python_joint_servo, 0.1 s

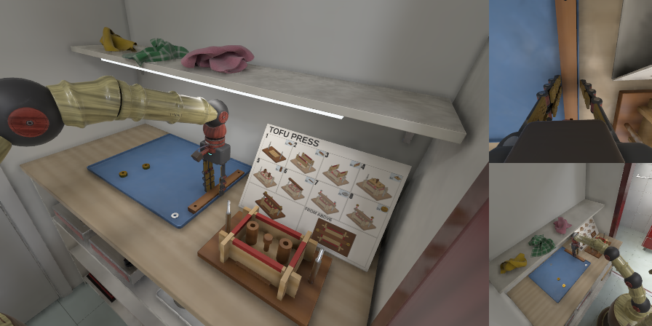R joints 0 33 18 56 0 72 -11, 767 -6 38, 1 0 -100, 18 -98 0, 42. Torso joints 17. Base. Camera 338 -512 554, 64 56 -52, 69 -72 6
arm.servo_j([0.008, 0.573, 0.322, 0.979, -0.001, 1.255, -0.188])
arm.gripper.move(0.042)
torso.move(0.017)
base.move(0.000, 0.000, 0.000)

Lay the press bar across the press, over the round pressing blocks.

arm.servo_j([0.008, 0.573, 0.321, 0.979, -0.001, 1.256, -0.187])
arm.gripper.move(0.002)
